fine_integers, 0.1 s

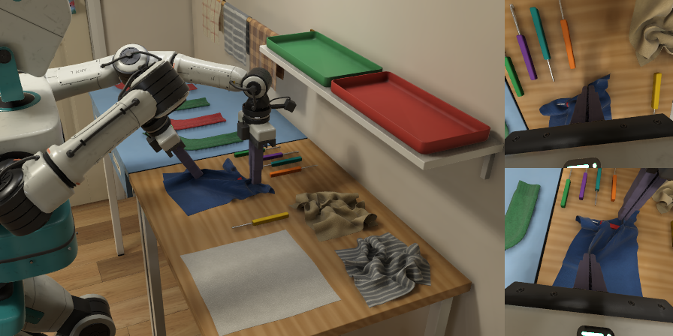R 461 87 811, 51 0 -86, -1 -100 0, 2. L 595 10 805, -1 1 -100, 0 -100 -1, 2. Base. Camera 96 -1138 1554, 34 80 -50, 92 -39 0
46063,8736,81090,30296,-123,8231,190,59456,982,80483,-31354,-3,108,212,0,0,0

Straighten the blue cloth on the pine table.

45276,9170,81026,30390,-39,8115,3,59625,866,80499,-31418,-26,-32,0,-12,1,-4
